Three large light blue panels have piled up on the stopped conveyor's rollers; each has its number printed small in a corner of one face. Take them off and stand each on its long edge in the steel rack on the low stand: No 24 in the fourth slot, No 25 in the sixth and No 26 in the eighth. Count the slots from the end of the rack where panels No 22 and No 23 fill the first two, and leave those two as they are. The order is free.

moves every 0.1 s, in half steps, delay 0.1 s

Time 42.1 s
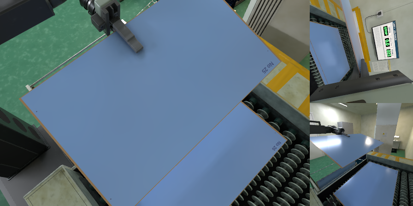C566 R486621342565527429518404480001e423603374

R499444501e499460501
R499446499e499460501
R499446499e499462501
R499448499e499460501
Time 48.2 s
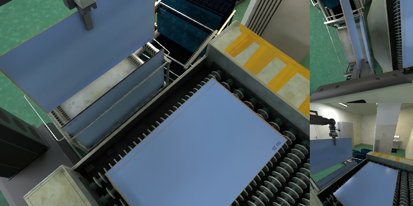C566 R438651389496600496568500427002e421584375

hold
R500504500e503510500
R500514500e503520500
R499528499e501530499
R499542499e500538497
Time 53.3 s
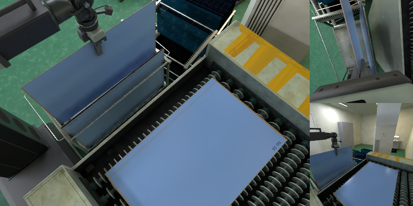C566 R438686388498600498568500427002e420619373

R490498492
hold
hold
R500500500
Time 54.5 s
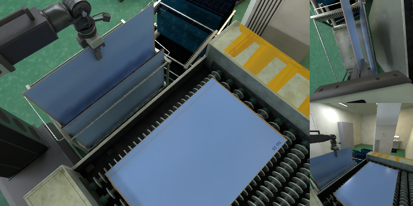C566 R436693387499600500568500427002e417626371

R500550500e500544500
R500552500e500544500
R499552499e500542500
R499552499e499544501
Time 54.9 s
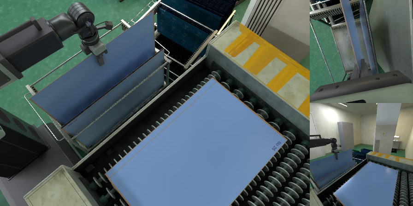C566 R436703387499600500568500427002e417636371

R500550500e499542501
R500550500e500544500
R500550500e500542500
R499550499e500542500
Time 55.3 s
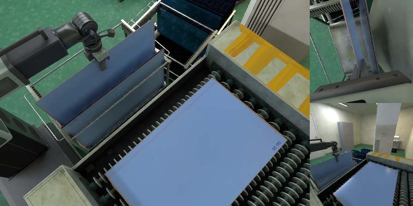C566 R436713387499600500568500427002e417646371

R499550499e499544501
R500552500e499544501
R500552500e500544500
R500550500e500542500
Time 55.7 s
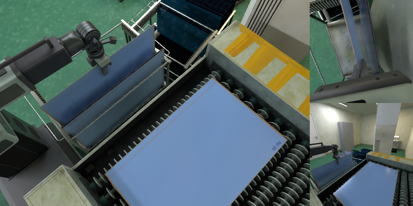C566 R436723387500600500568500427002e417656371

R499552499e500542500
R499550499e499542501
R500550500e499544501
R500550500e500544500
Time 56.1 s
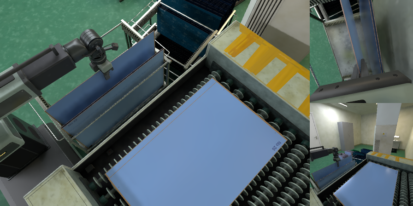C566 R436733387499600500568500427002e417666371

R500550500e500544500
R500550500e500542500
R500548500e499542501
R499542499e497544500
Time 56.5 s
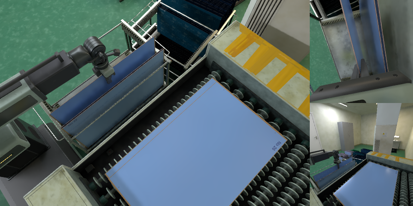C566 R436743387499600500568500427002e417676371

R499534499e499540499
R500520500e500526500
R500510500e500516500
Re499508501
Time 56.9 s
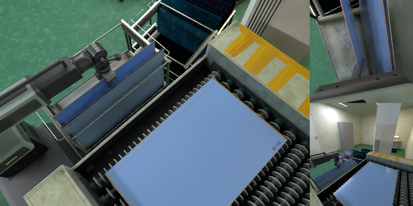C566 R436751387499600500568500427002e417684371

hold
hold
hold
R500502500e500508500
R500504500e500510500
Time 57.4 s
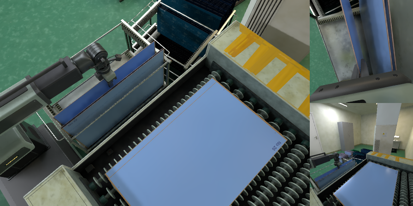C566 R436751387499600500568500427002e417684371

Re500508500
hold
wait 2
R499502499e500508500
R499504499e499510501
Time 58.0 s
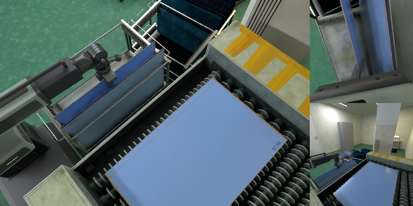C566 R436752387500600500568500427002e417685371

R500504500e499508501
Re497506500
hold
hold
R501496501
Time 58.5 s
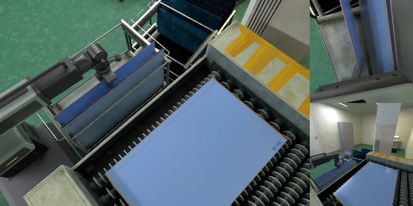C566 R436753387500600500568500427001e417686371

hold
R500496500
hold
hold
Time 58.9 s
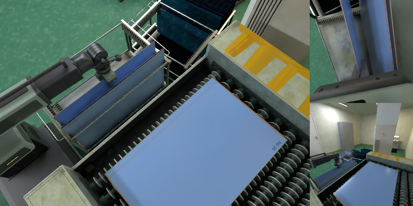C566 R436752387499600500568500427002e417685371

hold
R499504499500500500510
hold
hold
R500500500
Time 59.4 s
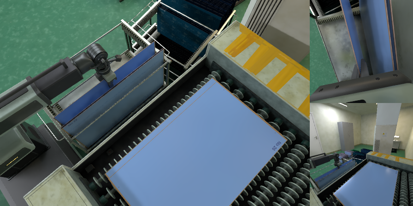C566 R436753387500600500568500427002e417686371

hold
hold
hold
R507498505504500496500
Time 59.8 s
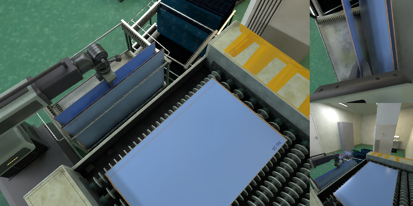C566 R436753387499600500568500427012e417686371

R512498510508500490500
R522496521515500484500
R531492528521500478500
R537486531524500473500
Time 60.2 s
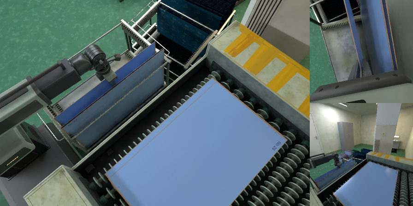C566 R440752391508599508568500427012e415685369

R537480534525500471500
R537472534527500470500
R537466531527500470500
R534460531527500470500
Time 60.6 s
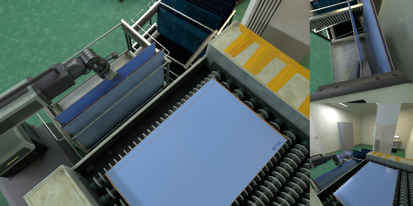C566 R448747398529592526568500427012e410685365

R534456531528500472500
R533448530528500472500
R531442528527500470500
R527436527525500471500
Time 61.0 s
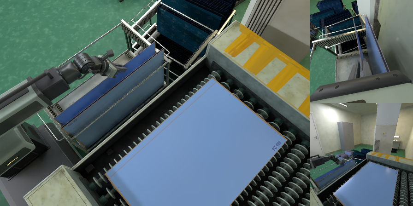C566 R455738404546577543568500427012e405686360

R529434523525500471500
R536436510521502470500
R548442494514504471500
R565452470505508473500
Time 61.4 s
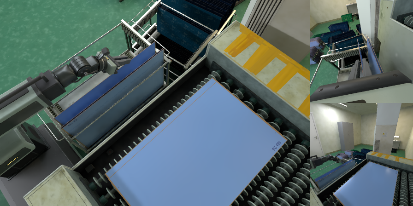C566 R462725408561558553567498426012e402686357

R582462450497512473500
R588468442493512474500
R591468436490514474500
R588470430486516475500
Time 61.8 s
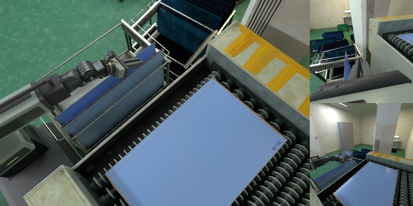C566 R480717397575547547560484421012e408686352

R585470427484518477500
R583470425484518477500
R579468423483518478500
R576470420481518479500
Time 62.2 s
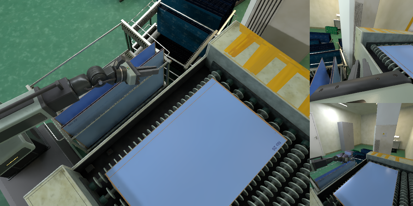C566 R498711382587538532546465418012e417686348

R575468418480518481500
R570468414477520481500
R566468412477522481500
R565472411477522483500
